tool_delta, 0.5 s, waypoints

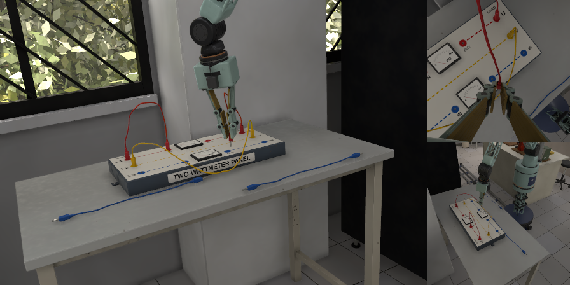R 16 390 1360, 11 99 10, 93 -7 -35, 11. Camera 521, -3 30 95, 100 9 0

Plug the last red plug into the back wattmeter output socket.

R575399500496564521489
